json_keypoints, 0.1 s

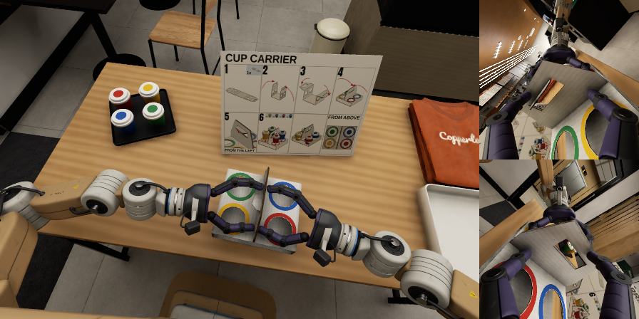R 359 -78 155, 18 97 -13, 60 0 80, 90, tips 0 -53 146, 0 53 146. L 359 -43 156, 20 -97 -13, -60 -2 -80, 91, tips 0 54 146, 0 -53 147. Base. Camera 179 -38 678, 49 8 -87, 22 -97 3
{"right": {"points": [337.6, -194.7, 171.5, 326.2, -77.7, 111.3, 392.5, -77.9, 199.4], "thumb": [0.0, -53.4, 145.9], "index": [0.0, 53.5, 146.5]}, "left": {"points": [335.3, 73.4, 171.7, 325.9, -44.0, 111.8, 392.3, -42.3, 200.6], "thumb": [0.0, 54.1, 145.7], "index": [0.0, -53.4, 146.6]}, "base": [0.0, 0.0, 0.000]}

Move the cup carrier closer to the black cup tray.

{"right": {"points": [337.8, -190.8, 172.1, 329.7, -73.8, 117.7, 387.3, -73.5, 194.1], "thumb": [0.0, -51.3, 146.1], "index": [0.0, 49.6, 147.4]}, "left": {"points": [335.2, 69.5, 172.3, 329.3, -47.7, 118.1, 386.9, -46.8, 194.8], "thumb": [0.0, 51.6, 146.3], "index": [0.0, -51.1, 147.4]}, "base": [0.1, 0.0, 0.000]}
